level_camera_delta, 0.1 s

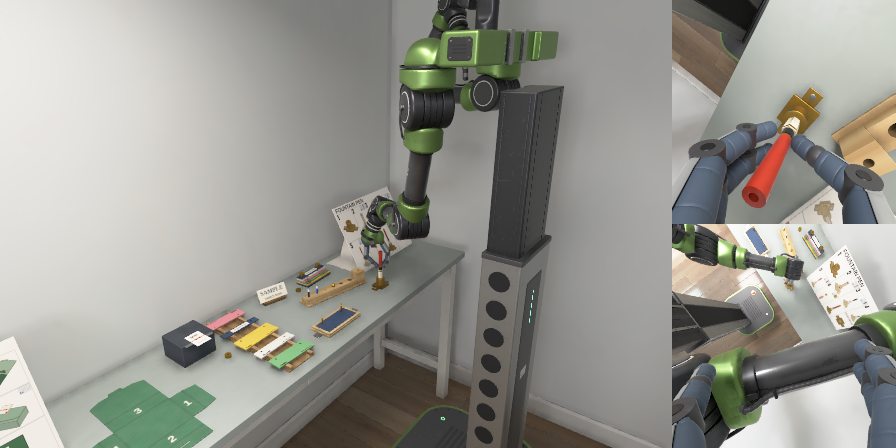R 399 94 1716, -12 99 0, -39 -5 92, 126, tips 0 -75 146, 12 74 147, -12 74 147. L 152 802 1707, 25 97 -4, -96 25 14, 13, tips 0 15 145, 12 -15 147, -12 -14 146. Base. Camera 1723, -1 35 94, 100 3 0

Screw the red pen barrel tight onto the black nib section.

R500500500 L500500499500429501502t500501500i500500500m500500500 B500500500
